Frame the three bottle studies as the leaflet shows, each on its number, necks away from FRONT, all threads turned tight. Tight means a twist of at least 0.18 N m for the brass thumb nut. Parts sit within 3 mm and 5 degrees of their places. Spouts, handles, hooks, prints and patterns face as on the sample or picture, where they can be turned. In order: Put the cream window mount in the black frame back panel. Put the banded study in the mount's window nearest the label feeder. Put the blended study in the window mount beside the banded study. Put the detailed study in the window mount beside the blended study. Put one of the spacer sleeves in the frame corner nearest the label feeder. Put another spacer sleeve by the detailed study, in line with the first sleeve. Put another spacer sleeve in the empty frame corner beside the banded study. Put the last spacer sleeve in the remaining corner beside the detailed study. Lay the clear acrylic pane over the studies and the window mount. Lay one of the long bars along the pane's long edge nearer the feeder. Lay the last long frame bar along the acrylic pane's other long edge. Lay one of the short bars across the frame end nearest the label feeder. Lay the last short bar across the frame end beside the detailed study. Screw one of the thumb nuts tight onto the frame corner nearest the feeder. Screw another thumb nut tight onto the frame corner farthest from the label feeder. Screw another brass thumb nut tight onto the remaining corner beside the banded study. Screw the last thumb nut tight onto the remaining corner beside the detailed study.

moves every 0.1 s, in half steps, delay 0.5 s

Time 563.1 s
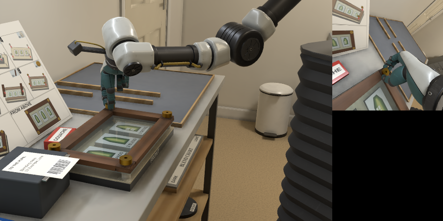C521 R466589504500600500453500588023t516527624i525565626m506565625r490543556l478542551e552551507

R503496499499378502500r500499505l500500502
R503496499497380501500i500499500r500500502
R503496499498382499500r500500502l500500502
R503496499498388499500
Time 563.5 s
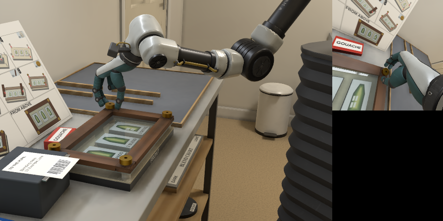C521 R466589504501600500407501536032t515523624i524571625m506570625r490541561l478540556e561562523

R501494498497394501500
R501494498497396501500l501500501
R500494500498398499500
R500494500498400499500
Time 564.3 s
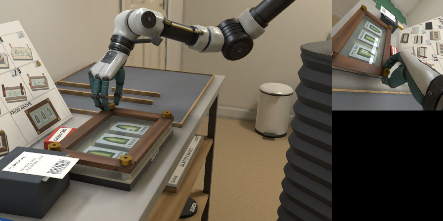C521 R466590504500600501460501408031t515524624i524570626m507570625r490540566l479539560e550550547

hold
hold
hold
Rt500504500i500495500m500496501
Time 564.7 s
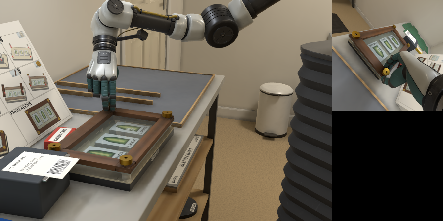C521 R465590504500600500519500402031t515524624i524570626m507570625r490541566l479539560e537538534

R503496499500502500500
R503496499500504500500t500504500i500494500m500495500
R503496499500506500500t500504500i500496500m500495500
R504496500499510502500
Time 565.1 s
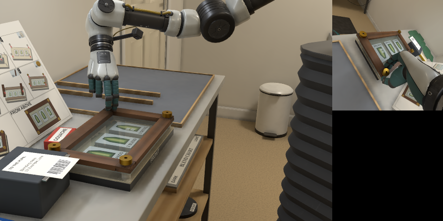C521 R466590504500600500521500402031t515524624i524570626m507570625r490541566l479539560e536537533

R504496500499518502500t500505499i499496499m500497499
R503498502502544501500t502519494i498490497m499492496r500500498l500500498
R502498501503570499500t504528489i498485494m499487493r500500497
R504496500500590500500t503522492i498487495m499490495l501500497
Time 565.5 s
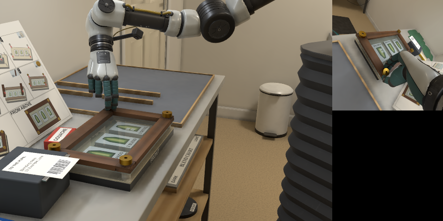C521 R466590504501600500519500402022t515528624i524564626m507565625r490541566l479539560e536537534

R503496499499598502500t503522492i498486495m500489496r500500497
R503496499499602502500t503522492r500500497l501500498
R503496499500604500500t504524491i497485495m500488495l500500498
R504496498500606500500t504523492i497486496r500500497l500500498
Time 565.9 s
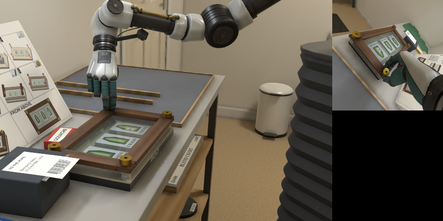C521 R466590504500600501492501400017t515531624i524563625m506563624r490540564l479539558e543544541

R503496499500610500500t503520493i497487496m499490496l500500498
R503496499500616500500t503518494i497488496m499491497r499500497l500500498
R503496499502622501500t503515495i498490496m500493497l500501498
R503496499503620499500t502513496i498491497m500494498r500501498l500501498
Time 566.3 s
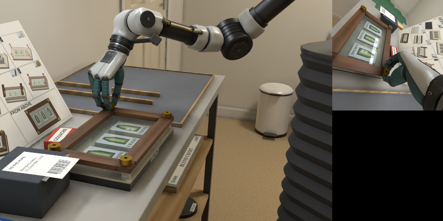C521 R466590504500600500431501427016t514531624i525562625m506563625r491540561l479540555e555555548

R503496499503620499500t502511497i498492498m500495498
R503496499501620498500l500501499
R503496499503622499500t502513496i498491497m500494498r499501499
R503496499503620499500
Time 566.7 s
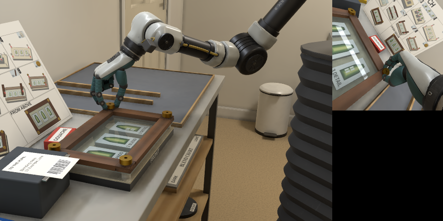C521 R466590504500600499400500505017t515531624i525562625m506562625r490540558l479540552e562562534

R503496499503614499500m500495498r499501499
R504494500500600500500t502514496i498491497r500502499
R504494500500562500500t502515496i498490497m500494498
Rt502516495
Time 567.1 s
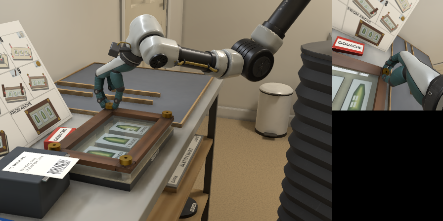C521 R466590504500600499428501569017t515530624i524563626m506562625r490541557l478541551e558558514

hold
hold
R504494500500498500500t501511497i498493498m500496498
R503496499500490500500t500503499i499498499m500499499
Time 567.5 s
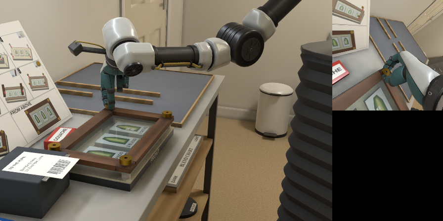C521 R466590504500600500484500599017t515530624i524562625m506562625r490543556l478541551e547545503

R503496499500456500500t500499500i500501500m500501500
R503496499500420500500t500497500i500503500m500503500
R503496502499394502500t500495500i500506500m500506500
R502496501499382502500t499493500i500506500m500507500r500499502l500499504
R502496501500380500500t500497500i500504500r500498506l500499503
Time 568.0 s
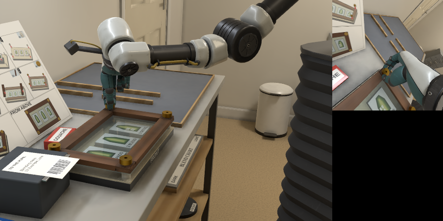C521 R466590504500600500486500599018t515530624i524563626m506562625r490543556l478541551e547545503

R503496499500378500500m500502500r500498504l501498506
R503496499499378502500r500498506l501499504
R503496499499378502500m500499500r500499505l500500503
R503496499499380502500l500500502
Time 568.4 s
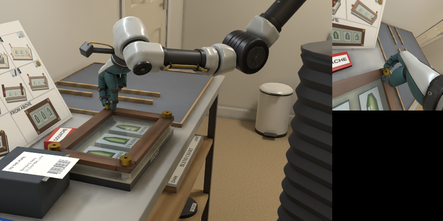C521 R466590504500600500437501577027t515526624i524568626m506567625r490543556l478541551e558558514

R503496499498382499500r500500502
R503496499498386499500r500500501
R500494500498394499500r500500501l501500501
R500496500498396499500
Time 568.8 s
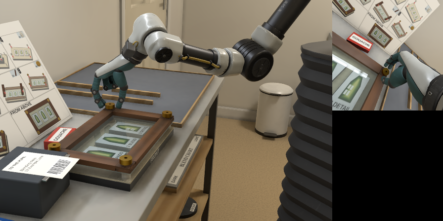C521 R466590504500600501400500495032t515524624i524570626m506570625r490540564l478539558e562562534

R500496500498398499500
R500496500498400499500
R501496498498408499500
R504494498498414499500
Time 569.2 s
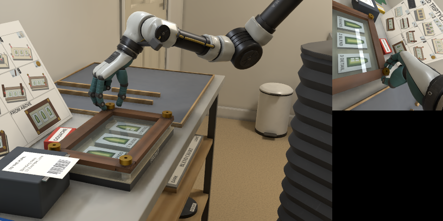C521 R466590504500600501431501427031t515524624i524570626m506570625r490540566l479539559e555555548

R505494499500434500500
R505494499500464500500
R504496500
hold
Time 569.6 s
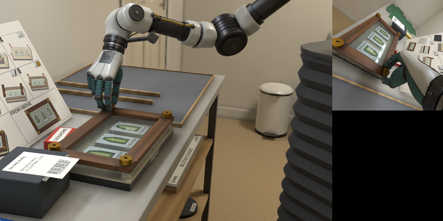C521 R466590504500600501484501401031t515524624i524570626m506570625r490540566l479539560e543545542

hold
hold
hold
R503496499500502500500t500509500i500494500m500495500
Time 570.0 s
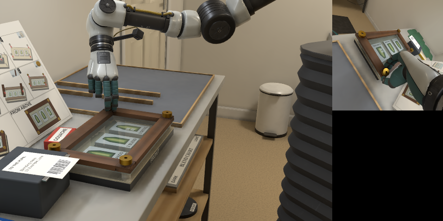C521 R466590504500600500521500402031t515524624i524570626m506570625r490540566l479539560e536537533

hold
R502496501500504500500t500504500i500494500m500495500
R503496499t500498500i500494500m500495500
R504496498499504502500t500506499i499495499m500497499
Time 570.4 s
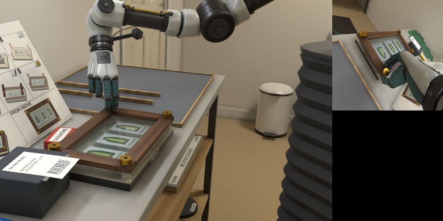C521 R466590504500600500521500402031t515524624i524570626m506570625r490540566l479539560e536537533

R504496500501508503500t502524492i498488496m500491496r500500498l500500498
R503496502502534501500t503532487i497485494m499488494r500500497
R502496501500560500500t504530488l501500497
R503496499500582500500t504529488i497483494m499487494r500500497
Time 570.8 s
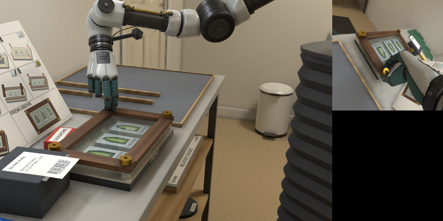C521 R465590504500600500519500402021t515528624i525564626m506563625r490540566l479539560e536537533

R503496499499592502500t504530487i497482493r500500497l501500498
R503496499500598500500m500486494r500500497l500500498
R504496498500598500500t504529488m501487495r500500497l500500498
R502496497500598500500
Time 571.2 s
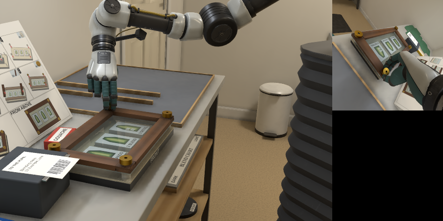C521 R466590504500600501499501400016t515532624i524563626m505562624r490540564l479539557e541543540

R501496498499598502500i496484494m500487494r500501497l500501498
R501496498500598500500t504527489i496485495m499488495l500501498
R501496498500600500500t504525490i496486495m499490495l500501498
R501496498501602498500t503523492i496487496m500491496r499501498
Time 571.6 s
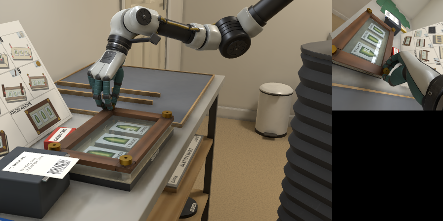C521 R466590504500600501440501420015t515532624i525562625m505562624r490540560l479540555e553553548

R501496498501604498500t503522492l500501499
R500496500503594499500t503521493i497487496m500492497r500501499
R500496500503574499500r500502499l500501499
R503496499503558499500i498488496m500493497
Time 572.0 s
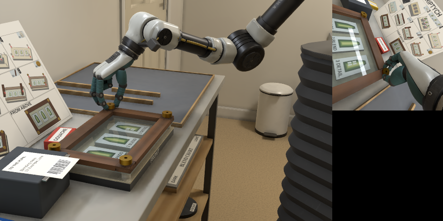C521 R466590504500600500403500474016t515532624i525562625m505562625r490541558l479541552e561561540

R503496499501552498500t502521493
R502496501501550498500i498489496
R502496501501550498500t503522492i498488496
R502496501500550500500
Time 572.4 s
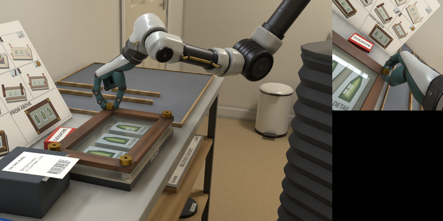C521 R466590504500600500406500535017t515530624i524562626m505561625r490542556l478542551e562562524

R503494499500550500500t504524492m500492497
R503494502501550498500t505524491
R502496501501550498500i498488495
R502496501500550500500
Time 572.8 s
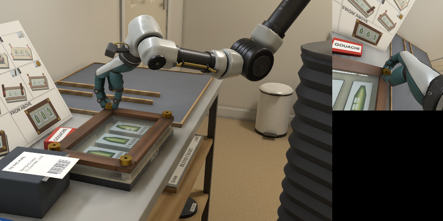C521 R466590504500600500423500564017t514530624i524562626m506561625r490543556l478542551e559559515

R504494500502550501500i498488496
R503494502500540500500t506525491m500491496
R502494501501522498500t506527490i497487496m500490496
R502494501500508500500t505526490
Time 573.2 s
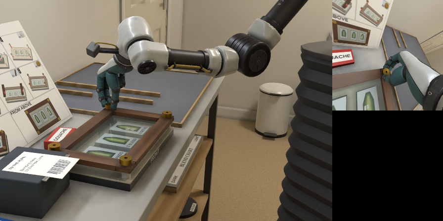C521 R466590504500600499449501586016t514530624i524562625m506561625r490543556l478542551e554554509

Rt505525491m500491496
Rt505524491
Rt504518494i498491497m500494497
R502496501500496500500t501506498i499497499m500498499
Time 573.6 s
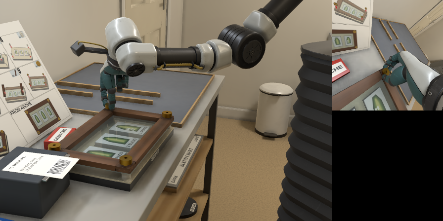C521 R466590504500600500474500596016t514531624i525562626m506562625r490543556l478542551e549548505

R502496501500488500500t500499500i500501500m500501500
R502496501500458500500t500497500i500503500m500503500
R503496499500422500500t500496500i500505500m500505500
R504498500500398500500t501494500i500507500m500508500r500498504l500498504
R504496500500388500500t501496500m500505500l500499503
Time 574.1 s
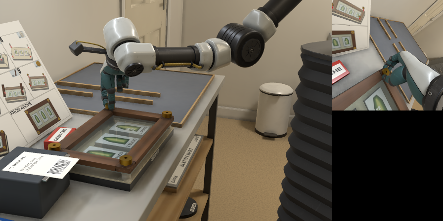C521 R466590504500600500474500597017t514530624i524562626m506562625r490543556l478542551e549548504

R504496500500384500500t501498500i499502500r500498507l501498506
R503496499500382500500l501500503
R503498499500384500500t500501500r500500504l500500503
R501496498498384499500r500500502l500500502
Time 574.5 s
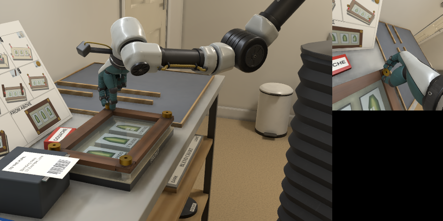C521 R465590504500600500442500582025t514526624i524566626m506566625r490543556l478542551e557557512

R503496499498384499500r500500502
R503496499497384501500r500500502
R503498499497388501500l500500501
R501496498498392499500
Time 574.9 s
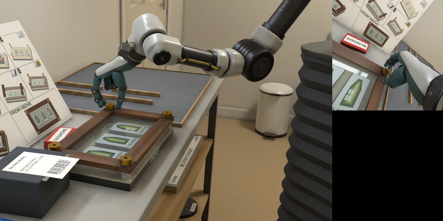C521 R466590504500600501402500517032t515523624i524570626m506570625r490540563l479540557e562563530

R501494498498396499500
R503494499498398499500l501499501
R503496499498404499500
R503496499498414499500
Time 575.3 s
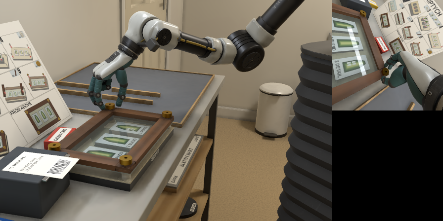C521 R466590504500600501424500435031t515524624i523570626m506570625r490540566l478540558e557556547

R504496498498420499500
R504494498500446500500
R505494496500474500500
hold
